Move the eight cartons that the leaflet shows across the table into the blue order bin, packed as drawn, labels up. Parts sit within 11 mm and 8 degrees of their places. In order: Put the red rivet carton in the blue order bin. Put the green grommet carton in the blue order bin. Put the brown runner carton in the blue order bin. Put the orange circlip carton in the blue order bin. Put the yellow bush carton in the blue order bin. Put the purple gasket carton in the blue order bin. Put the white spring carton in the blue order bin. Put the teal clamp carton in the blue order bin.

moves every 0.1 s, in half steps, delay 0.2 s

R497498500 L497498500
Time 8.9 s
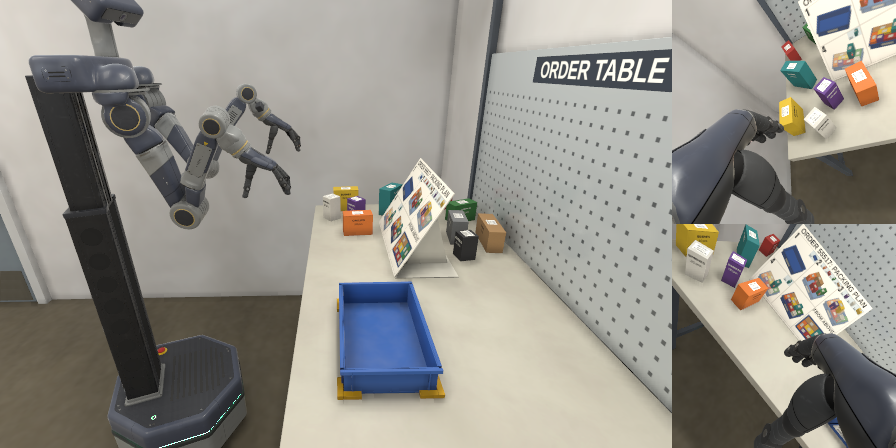C523 R447582500500600500594500534096t515488623i521606624m504606625r487607622l472604602e388596502 L448571595500600500406500466096t515512623i521394624m504394625r487393622l472396602e378578569

hold
Re501504487
Re503506469
Re501508459
Re504508456
Re507508453
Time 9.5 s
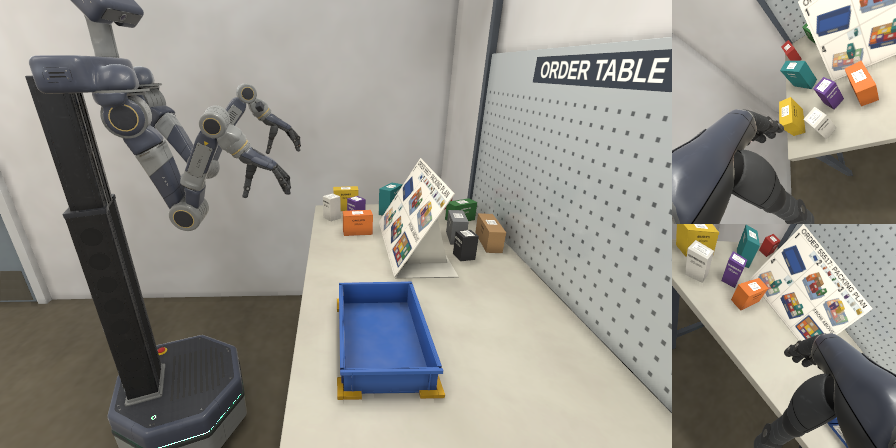C523 R447582500500600500594500534096t515488623i521606624m504606625r487607622l472604602e388596499 L448571595500600500406500466096t515512623i521394624m504394625r487393622l472396602e379578568

Re508506455
Re508504455
Re511504455
Re512502456
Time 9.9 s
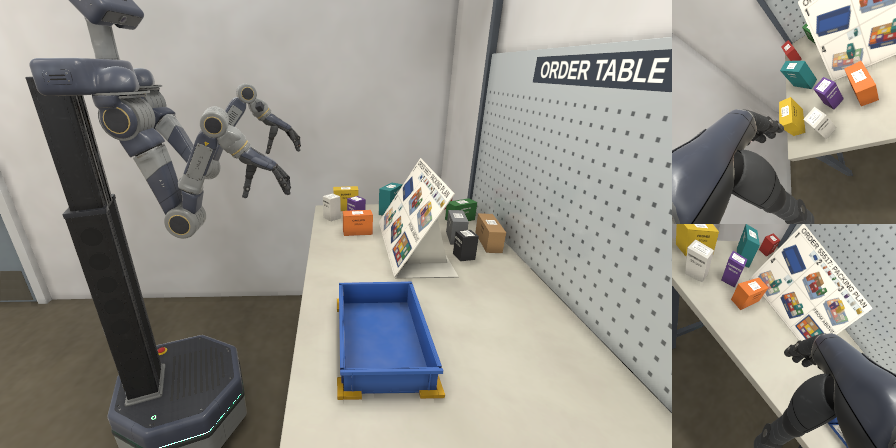C523 R447582500500600500594500534096t515488623i521606624m504606625r487607622l472604602e389598489 L448571594500600500406500466096t515512623i521394624m504394625r487393622l472396602e379579568

Re512500459
Re512500462
Re514500463
Re512498465
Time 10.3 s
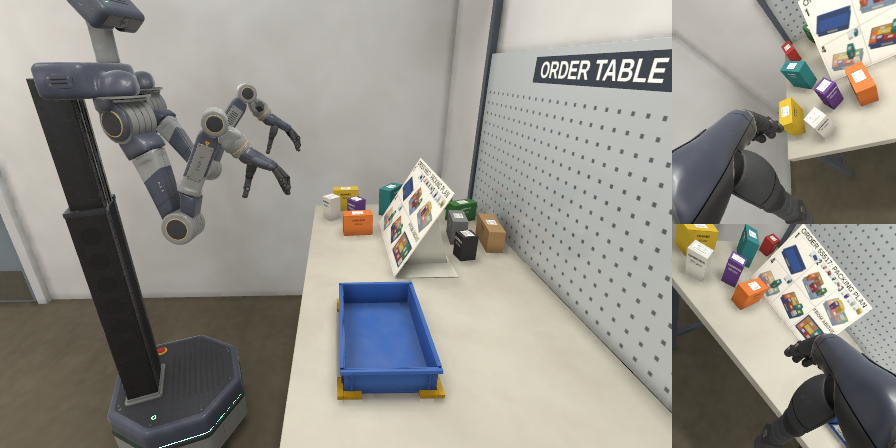C523 R447582500500600500594500534096t515488623i521606624m504606625r487607622l472604602e392598479 L448571594500600500406500466096t515512623i521394624m504394625r487393622l472396602e381580568

Re512498467 Le508504500
Re512498470
Re513498473
Re513498476
